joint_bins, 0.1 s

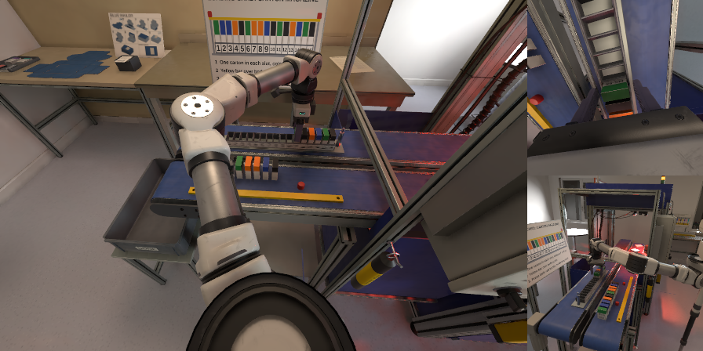R joints -31 105 95 74 73 90 -133, 845 -64 962, -1 0 -100, 100 2 -1, 62. Torso joints 604. Base. Camera 248 6 1393, 66 5 -75, 8 -100 0

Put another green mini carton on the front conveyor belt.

128 128 128 128 128 128 128 90 128 128 128 128
